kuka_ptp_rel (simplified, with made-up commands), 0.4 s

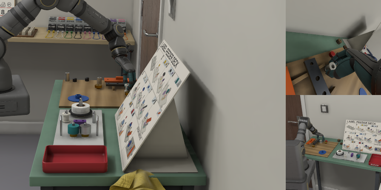R joints 11 39 17 88 -55 64 113, 550 -84 30, 0 0 -100, 17 -98 0, 18, tips 13 24 105, 20 54 105, 5 54 105. Torso joints 511. Base. Camera -42 -1750 541, 35 89 -29, 93 -35 5

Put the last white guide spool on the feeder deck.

GRIP(0.0)
SET_thumb({thumb_x 0.1, thumb_y 1.9, thumb_z -0.8})
SET_index({index_x -0.9, index_y -0.2, index_z 0.2})
SET_middle({middle_x 1.0, middle_y -0.3, middle_z 0.2})
